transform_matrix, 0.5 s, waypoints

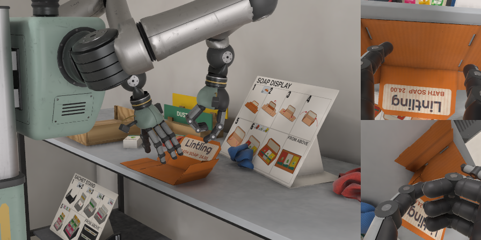R 467 -115 130, -12 10 -99, -82 55 15, 0, tips 0 0 145, 23 11 108, 0 11 108, -23 11 108. L 394 15 77, 33 -7 -94, 4 100 -6, 125, tips 0 68 148, 23 -45 154, 0 -74 147, -23 -74 147. Base. Camera -470 -1183 453, 61 77 -19, 79 -62 0
right matrix: -0.563 -0.818 -0.116 0.467 -0.826 0.554 0.100 -0.115 -0.018 0.152 -0.988 0.130; gripper: 0.000; thumb: 0.000 0.000 0.145; index: 0.023 0.011 0.108; middle: 0.000 0.011 0.108; ring: -0.023 0.011 0.108
left matrix: -0.943 0.045 0.329 0.394 0.023 0.997 -0.069 0.015 -0.331 -0.057 -0.942 0.077; gripper: 0.125; thumb: 0.000 0.068 0.148; index: 0.023 -0.045 0.154; middle: 0.000 -0.074 0.147; ring: -0.023 -0.074 0.147
base: 0.000 0.000 0.000

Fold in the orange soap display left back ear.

right matrix: -0.940 -0.333 0.069 0.415 -0.325 0.940 0.107 -0.035 -0.101 0.078 -0.992 0.124; thumb: 0.000 0.000 0.144
left matrix: -0.801 0.597 0.038 0.463 0.584 0.794 -0.171 0.078 -0.133 -0.115 -0.984 0.095; gripper: 0.126; thumb: 0.000 0.076 0.145; index: 0.023 -0.073 0.146
base: 0.000 0.000 -0.001
